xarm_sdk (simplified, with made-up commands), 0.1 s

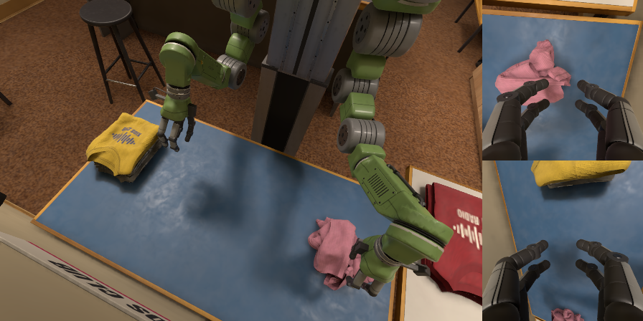R 427 -227 1020, 34 0 -94, -94 -1 -34, 43, tips 19 -30 147, 18 30 147, -18 29 147, -18 -30 147. L 546 369 969, 7 9 -99, 100 0 7, 44, tips 18 30 147, 18 -30 147, -18 -30 147, -18 30 147. Base. Camera 763 94 1615, -51 -17 -85, -40 91 6
right.set_servo_cartesian([426.9, -226.6, 1019.8, -160.1, -0.2, -89.4])
right.set_gripper_position(291)
right.move_thumb(18.8, -29.6, 146.8)
right.move_index(18.4, 29.5, 146.9)
right.move_middle(-18.4, 29.3, 146.9)
right.move_ring(-18.4, -29.5, 146.8)
left.set_servo_cartesian([546.5, 369.3, 969.5, 175.9, -4.9, 90.5])
left.set_gripper_position(294)
left.move_thumb(18.2, 30.0, 146.6)
left.move_index(18.4, -29.6, 146.9)
left.move_middle(-18.4, -29.6, 146.5)
left.move_ring(-18.4, 29.6, 146.5)
base.move(0.0, 0.0, 0.0)

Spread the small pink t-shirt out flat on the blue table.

right.set_servo_cartesian([426.0, -226.8, 1020.0, -160.2, -0.1, -89.4])
right.move_thumb(18.8, -29.7, 146.8)
right.move_index(18.4, 29.7, 146.9)
right.move_middle(-18.4, 29.5, 146.9)
right.move_ring(-18.4, -29.7, 146.8)
left.set_servo_cartesian([542.1, 378.6, 955.7, 176.9, -12.2, 90.4])
left.set_gripper_position(293)
left.move_thumb(18.2, 29.9, 146.6)
left.move_index(18.4, -29.7, 146.8)
left.move_middle(-18.4, -29.7, 146.5)
left.move_ring(-18.4, 29.7, 146.5)
base.move(-0.1, 0.0, 0.0)
